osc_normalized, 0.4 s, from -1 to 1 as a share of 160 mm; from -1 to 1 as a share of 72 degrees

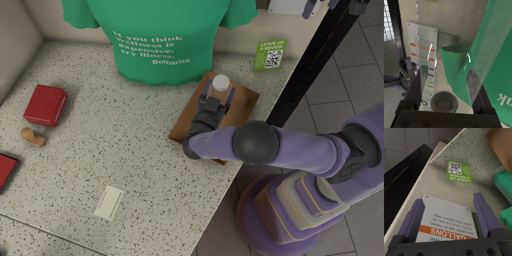R 379 7 323, 0 0 -100, 0 100 0, 68. L 340 292 194, 67 -74 1, 74 67 0, 54. Camera -14 565 937, 35 -19 -92, -43 -90 2

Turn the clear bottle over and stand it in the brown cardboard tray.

[0.000, 0.000, 0.000, 0.000, 0.000, 0.000, -1.00, 0.006, 0.009, -0.197, 0.000, 0.000, 0.000, -0.52]
